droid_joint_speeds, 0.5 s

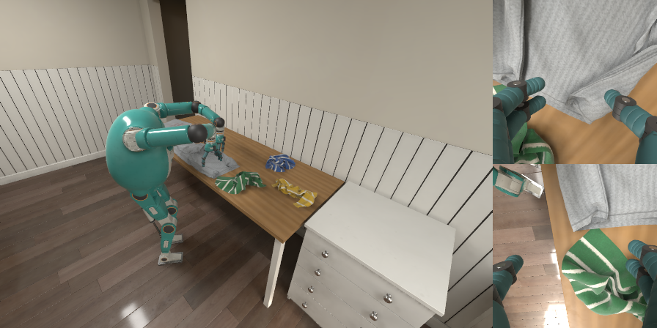R joints 104 49 -93 110 98 -71 51, 399 -82 946, 0 0 -100, 87 48 0, 116, tips 0 -67 145, 12 66 146, -12 66 146. L joints 89 44 -77 92 -90 83 124, 476 88 921, 0 -1 -100, 54 84 -1, 65, tips 0 42 146, 12 -40 147, -12 -41 147. Torso joints 485. Base. Camera 314 -1281 1666, 22 82 -52, 97 -23 5

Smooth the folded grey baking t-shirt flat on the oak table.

[-0.02, -0.17, 0.02, -0.24, 0.02, -0.02, -0.11, 0.01, 0.000, -0.006, 0.000, 0.000, 0.008, -0.001, 0.000, 0.007, 0.000, -0.09, 0.41, 0.03, 0.42, 0.00, -0.01, -0.16, 0.34, 0.000, 0.015, 0.000, 0.000, -0.015, 0.000, 0.000, -0.015, 0.000, 0.000, 0.000, 0.000, 0.000]
